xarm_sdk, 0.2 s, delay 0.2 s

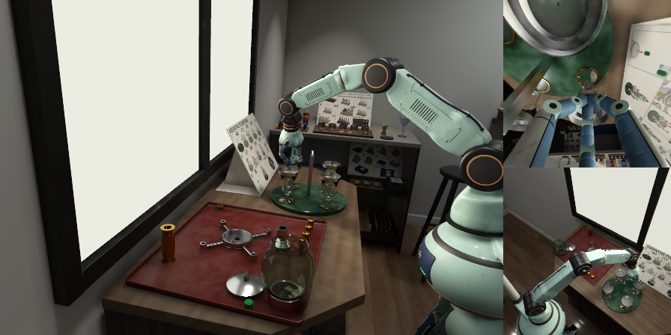R 561 -346 142, -3 -30 -95, 79 -59 16, 1, tips 0 -8 146, 7 3 146, -8 6 146. Base. Camera 352 1048 562, 25 -92 -31, -96 -27 4
arm.set_servo_cartesian([560.9, -345.9, 142.2, 170.6, 15.0, 51.1])
arm.set_gripper_position(4)
arm.move_thumb(0.0, -7.8, 146.4)
arm.move_index(6.7, 3.0, 146.4)
arm.move_middle(-8.3, 5.5, 146.5)
base.move(0.0, 0.0, 0.0)

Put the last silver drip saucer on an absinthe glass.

arm.set_servo_cartesian([560.9, -345.9, 142.0, 170.6, 15.0, 51.1])
arm.set_gripper_position(119)
arm.move_thumb(0.0, -17.4, 146.5)
arm.move_index(15.3, 8.5, 146.8)
arm.move_middle(-16.3, 10.3, 147.0)
base.move(0.1, 0.2, 0.0)
